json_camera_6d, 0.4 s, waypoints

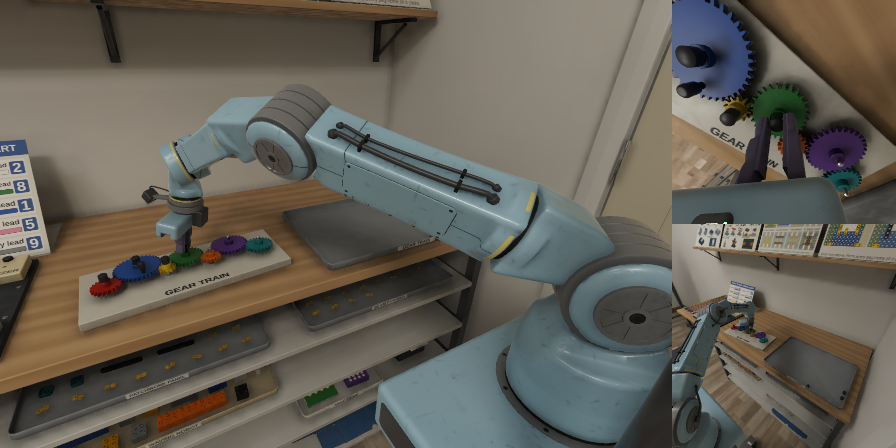R -334 42 764, -21 86 46, 11 -45 89, 15. Camera 455, 1 -89 -45
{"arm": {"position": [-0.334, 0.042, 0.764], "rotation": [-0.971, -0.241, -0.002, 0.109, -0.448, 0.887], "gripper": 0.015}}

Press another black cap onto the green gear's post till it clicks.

{"arm": {"position": [-0.334, 0.038, 0.764], "rotation": [-0.971, -0.239, -0.001, 0.110, -0.449, 0.887], "gripper": 0.030}}
